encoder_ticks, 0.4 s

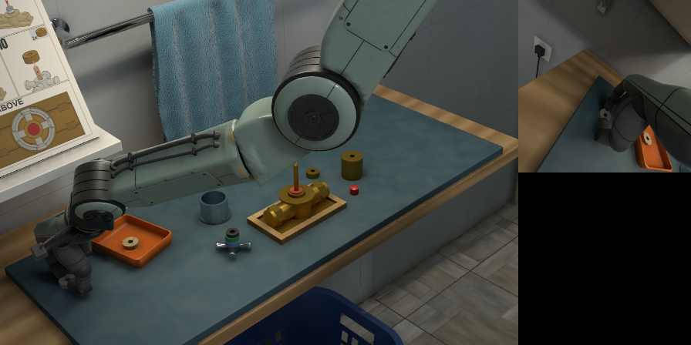R joints -17 23 45 -34 -41 56, 688 118 14, 3 -1 -100, 94 -33 3, 9, tips 22 35 129, 24 74 130, 8 53 79, -13 49 72. Torso joints 786. Camera -98 792 814, 45 -72 -53, -87 -50 -6
1860,2315,2563,1663,1582,2689,9,22,35,129,24,74,130,8,53,79,-13,49,72,786

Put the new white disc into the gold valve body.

1857,2280,2649,1690,1536,2652,0,22,40,127,25,68,128,8,53,76,-13,51,68,786
